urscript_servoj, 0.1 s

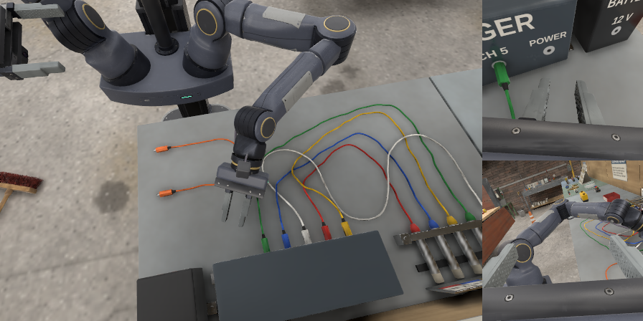R joints -8 -1 -19 116 61 93 74, 318 -101 1195, -7 100 -7, 97 5 -22, 110. L joints 53 68 79 101 67 -42 36, 635 189 940, 75 -30 -59, -38 -93 0, 30. Torso joints 489. Camera 737 206 1495, -40 3 -91, 11 99 -2
servoj([-0.1363, -0.0150, -0.3361, 2.0309, 1.0724, 1.6164, 1.2991]) # right
rq_move(0) # right
servoj([0.9211, 1.1840, 1.3809, 1.7686, 1.1751, -0.7398, 0.6305]) # left
rq_move(186) # left
set_torso([0.489])

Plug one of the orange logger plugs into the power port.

servoj([0.9356, 1.1942, 1.3912, 1.7733, 1.3428, -0.6824, 0.3965]) # left
